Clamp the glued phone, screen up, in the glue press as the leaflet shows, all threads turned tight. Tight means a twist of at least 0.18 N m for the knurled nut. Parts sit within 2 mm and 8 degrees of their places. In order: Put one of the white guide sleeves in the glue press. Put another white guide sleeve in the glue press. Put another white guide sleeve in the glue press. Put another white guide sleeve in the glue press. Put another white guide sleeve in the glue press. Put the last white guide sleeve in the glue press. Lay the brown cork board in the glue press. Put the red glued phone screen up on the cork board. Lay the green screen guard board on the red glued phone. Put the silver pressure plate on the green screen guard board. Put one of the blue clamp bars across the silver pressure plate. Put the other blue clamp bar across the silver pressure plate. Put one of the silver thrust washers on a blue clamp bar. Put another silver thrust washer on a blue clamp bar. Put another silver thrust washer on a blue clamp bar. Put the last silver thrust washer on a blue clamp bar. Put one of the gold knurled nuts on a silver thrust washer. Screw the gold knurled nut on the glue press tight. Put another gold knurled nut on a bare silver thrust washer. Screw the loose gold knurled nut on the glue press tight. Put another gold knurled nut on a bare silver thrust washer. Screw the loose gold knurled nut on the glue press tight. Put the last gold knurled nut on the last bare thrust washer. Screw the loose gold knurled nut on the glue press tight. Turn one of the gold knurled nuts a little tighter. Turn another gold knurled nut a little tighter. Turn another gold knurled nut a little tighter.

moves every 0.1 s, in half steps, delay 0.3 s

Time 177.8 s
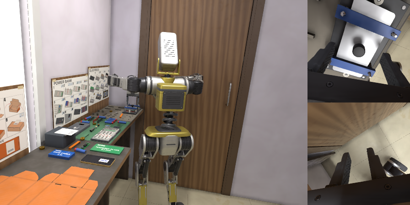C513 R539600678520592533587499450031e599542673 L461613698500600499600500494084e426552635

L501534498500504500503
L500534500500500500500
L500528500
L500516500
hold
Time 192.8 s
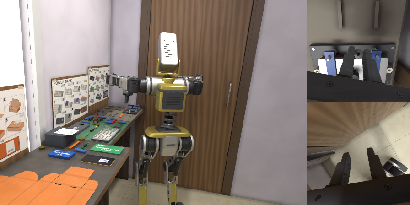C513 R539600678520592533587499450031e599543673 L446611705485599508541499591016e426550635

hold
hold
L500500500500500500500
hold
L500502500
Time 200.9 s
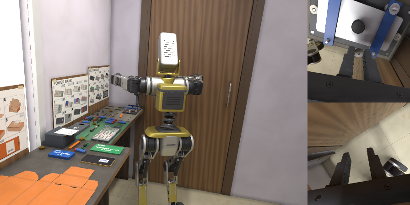C513 R539600678520592533587499450031e599543673 L472609702500600499511501599017e432550640

hold
hold
hold
L503504499
L506508499
L506510499
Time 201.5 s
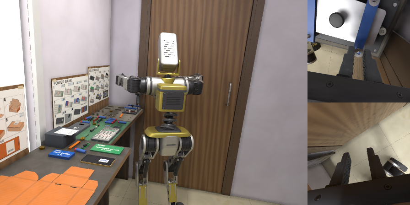C513 R539600678520592533587499450031e599543673 L473611709500600500512500599017e441551644

L506508499
L506506499
L503506499
L500506500
L499506502
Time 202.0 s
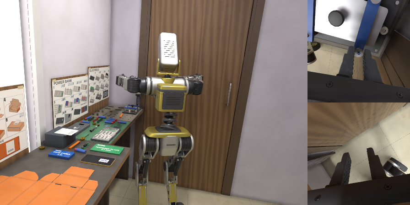C513 R539600678520592533587499450031e599543673 L474613708500600500512500599017e441552645

L500508500
L500508500
hold
hold
hold
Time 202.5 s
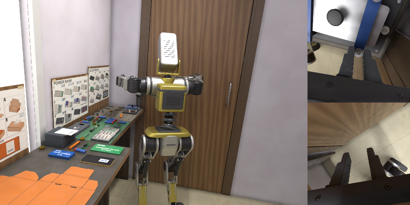C513 R539600678520592533587499450031e599543673 L475614708500600500512500599017e442553645

L500504500
L500508500
L500512500
L500510500
L498506499
L500502500500500500510
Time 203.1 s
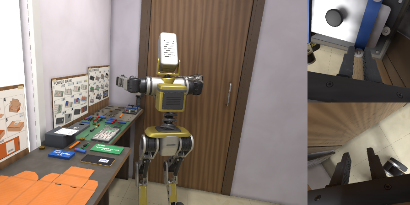C513 R539600678520592533587499450031e599543673 L475616709500600500512500599017e442554645

L500500500
hold
hold
L500498500
L500488500
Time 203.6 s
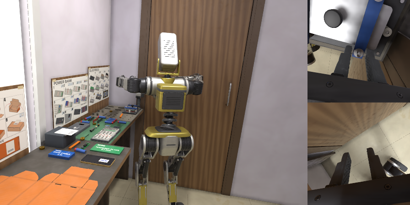C513 R539600678520592533587499450031e599543673 L475617708500600500512500599027e442554645

L498474499
L493462493498504499500
L485458483498510496500
L473472468496520495500
L462494456493528493500
L458506448489534491500
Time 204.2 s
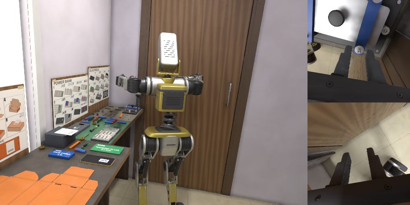C513 R539600678520592533587499450031e599543673 L474612708500600499513501599027e441552644

L456508444489534491500
L453508444489534491500
L453508444491534489500
L453506444491534489500
L453506444489534491500
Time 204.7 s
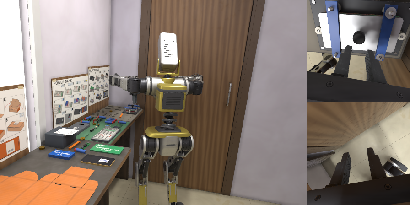C513 R539600678520592533587499450031e599543673 L464610696506600493538505593027e428552636

L453506444491534492500
L453506444491534492500
L451506443489536491500
L451506443489536491500
L453506444489534491500
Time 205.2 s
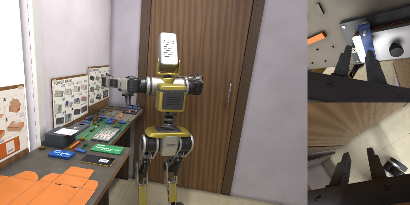C513 R539600678520592533587499450031e599543673 L452611681511598482565507576027e416553626

L453506444489534491500
L451508443491534492500
L451506443491534492500
L451506443489534491500
L452506446489534491500e483494464
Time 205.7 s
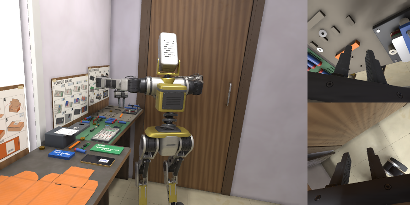C513 R539600678520592533587499450031e599543673 L439613666511595470586506550027e409555615

L461510457493528493500
L472514469494522494500
L483520482
L489524491498504499500
L497516498
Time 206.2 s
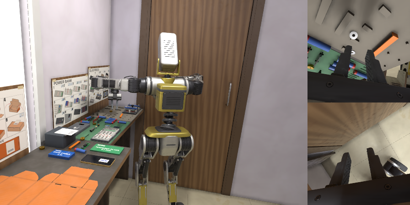C513 R539600678520592533587499450031e599543673 L427615652508591460597501522027e404554605

L500506500
hold
hold
L500512500502500501500
L500524500503500502497
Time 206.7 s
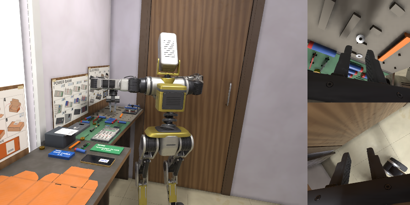C513 R539600678520592533587499450031e599543673 L425619650508590458599499517027e403556604

L500530500
L499528502
L499524502502500501500
L500518500
L501510498
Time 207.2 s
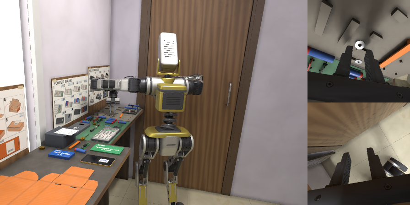C513 R539600678520592533587499450031e599543673 L425624650507591459599500517024e403557604

L500504500
hold
L500500500501500498486
hold
hold
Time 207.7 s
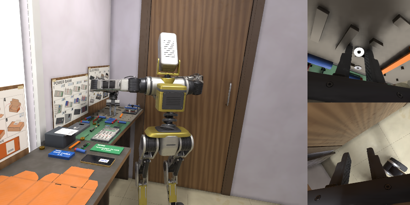C513 R539600678520592533587499450031e599543673 L425627650506591460599501517024e404558604

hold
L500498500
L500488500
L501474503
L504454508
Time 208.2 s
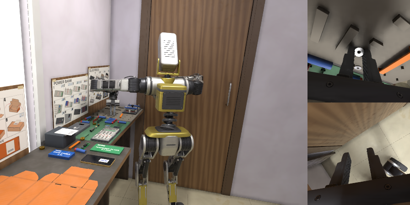C513 R539600678520592533587499450031e599543673 L425627650507591460599500517016e404558604

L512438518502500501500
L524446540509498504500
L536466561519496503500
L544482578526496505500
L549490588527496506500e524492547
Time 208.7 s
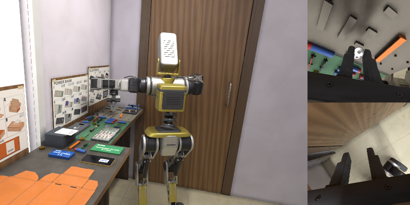C513 R539600678520592533587499450031e599543673 L426617652506592462599500517017e403555604

L553492593528496505500e527492549
L552492591528496505500e530496549
L548492583527498506500e529496543
L542494574523498506500
L531496554517498504500
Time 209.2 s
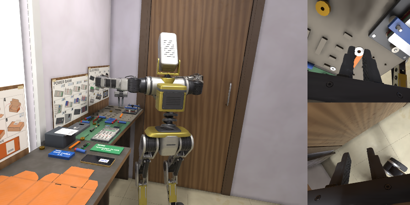C513 R539600678520592533587499450031e599542673 L439612674503599484598500521016e409553615

L518496534512498501500
L507498514
hold
hold
hold
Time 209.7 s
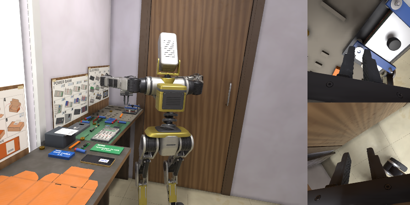C513 R539600678520592533587499450031e599543673 L447611689500600500597500523016e415553624

hold
L501504496
L503506492
L501508491
L501508491
L501508496
L499506497
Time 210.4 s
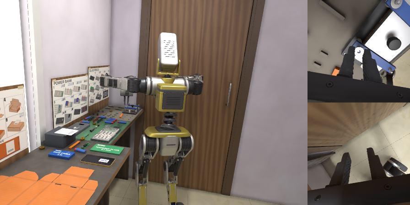C513 R539600678520592533587499450031e599543673 L447612688500600500597500523016e415553624

L500506500
L500506500
L500508500
L500508500
hold
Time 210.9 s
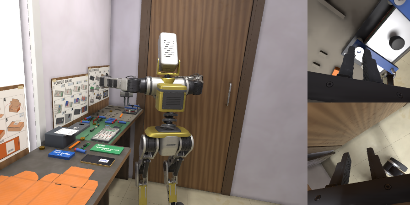C513 R539600678520592533587499450031e599543673 L448614687500600500597500523016e414554623

hold
hold
L500504500
L500508500
L500510500
L500510500
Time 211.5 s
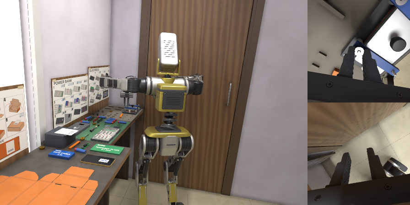C513 R539600678520592533587499450031e599543673 L448615687500600500597500523016e414554623

hold
L500502500500500500511
hold
hold
hold
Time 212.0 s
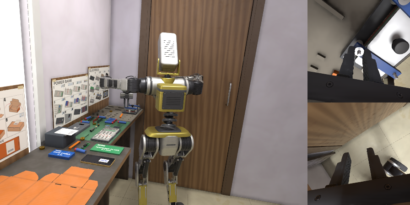C513 R539600678520592533587499450031e599543673 L447617687500600500597500523017e415555623

L500498500
L500488500
L499474497
L494462487500496500500
L490460469500488500500
L481478439500478500500
L471502413500470500500
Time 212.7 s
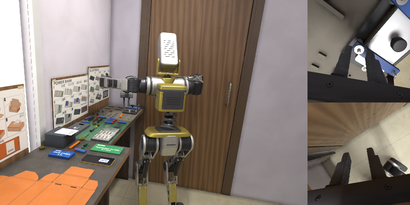C513 R539600678520592533587499450031e599543673 L447614687500600500597500523027e414554623

L466514400500466500500
L465516397500464500500
L467514398498464499500
L467516398498466499500
L467514398499466502500
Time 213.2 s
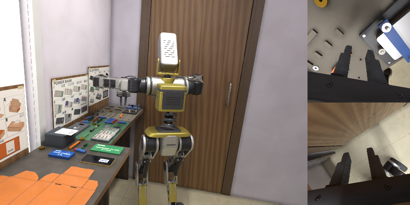C513 R539600678520592533587499450031e599543673 L442611670500600501591500542027e405553608

L469516402499466502500
L474518420498470499500
L480520441498478499500
L489524466498488499500
L495526482
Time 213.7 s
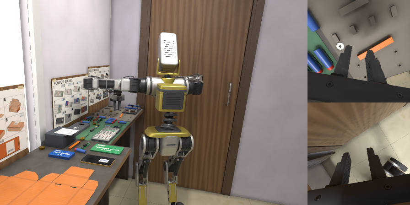C513 R539600678520592533587499450031e599543673 L433614643499600501572500569027e398552580

L499516494
hold
hold
L499512502
L498524503
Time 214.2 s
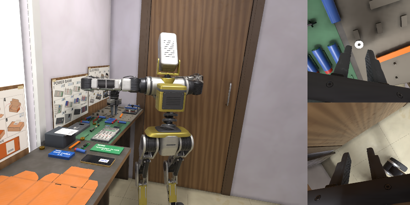C513 R539600678520592533587499450031e599543673 L430620634500600500564500576027e398552571

L499530502
L499530502
L499526502502500501500
L500518500
L501510498
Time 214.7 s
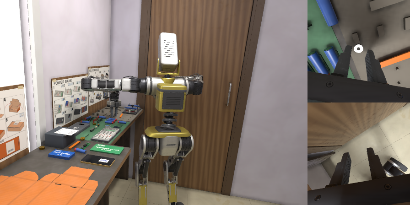C513 R539600678520592533587499450031e599543673 L430625634500600500565500576027e398552572

L500504500
hold
L500500500500500500483
hold
hold
hold
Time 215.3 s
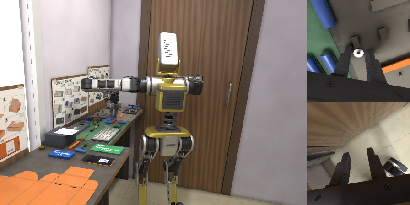C513 R539600678520592533587499450031e599542673 L430628634500600500565500576027e398553573

L501498503
L501488503
L501472506
L509446516
L522432529
L542446552500498500500e499496567
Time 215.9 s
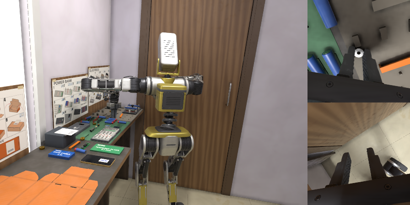C513 R539600678520592533587499450031e599543673 L430627634500600500564500576016e398553572

L556470574
L565486587500496500500
L567492586
L567492586500498500500
L567492586500498500500
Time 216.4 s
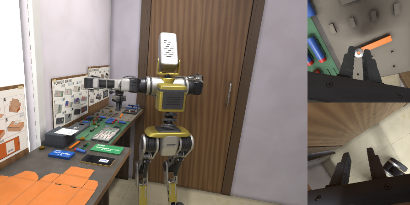C513 R539600678520592533587499450031e599542673 L440614647500600500564500577016e398552585

L567492586500496500500
L566490588e554496592
L562490583e556494581
L555492573503498499500e555496568
L540496551
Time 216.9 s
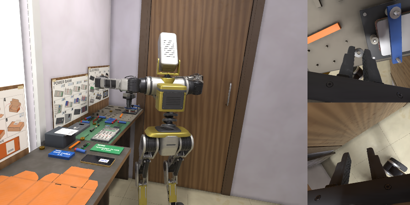C513 R539600678520592533587499450031e599542673 L457612670500600499561501579016e408554614

L527498532
L512498515
L504500505500500500500
hold
hold
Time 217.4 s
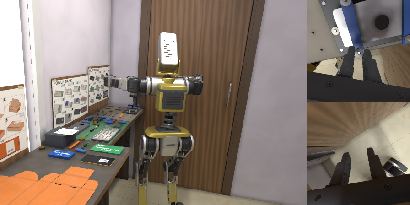C513 R539600678520592533587499450031e599543673 L469611685500600500560500580016e421554630

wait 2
L501502498
L503506495
L504508493
L506508494
L504508498
L501506498
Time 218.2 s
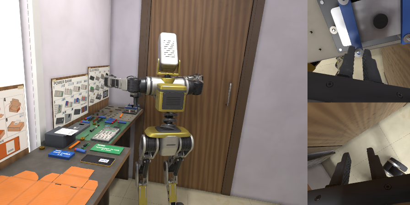C513 R539600678520592533587499450031e599543673 L469611685500600500560500580016e421554631

L500506500
L500506500
L500508500
L500508500
hold
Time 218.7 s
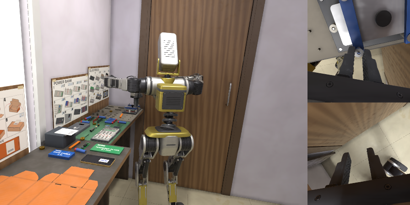C513 R539600678520592533587499450031e599543673 L470613684500600500560500580016e421555631

L500502500
hold
hold
L500504500
L500508500
L500510500
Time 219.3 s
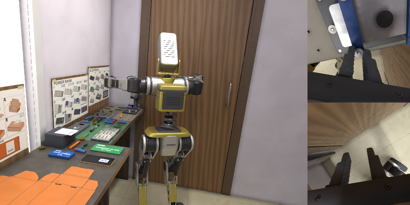C513 R539600678520592533587499450031e599543673 L470615684500600500560500580016e421555631

L500508500
L500506500
L500502500500500500511
hold
hold
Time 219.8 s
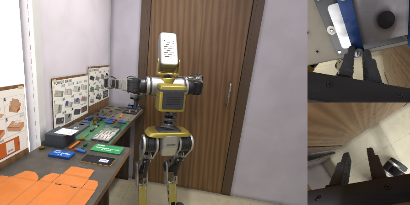C513 R539600678520592533587499450031e599543673 L470617684500600500560500580016e421556631

hold
hold
L500492500
L500482500
L500466500
L500452500
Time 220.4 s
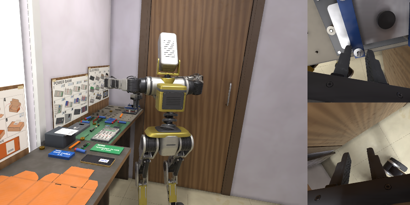C513 R539600678520592533587499450031e599543673 L470617684500600500560500580027e421556631

L500444500
L500444500
L500458500
L500474500
hold
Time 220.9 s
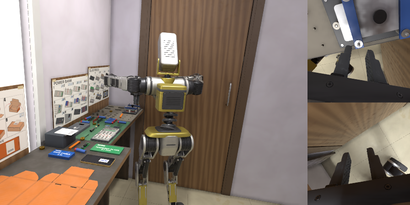C513 R539600678520592533587499450031e599543673 L470606684500600500560500580027e421552631

hold
L500500500
hold
B499500500
B492500500
B478500500
B463500500
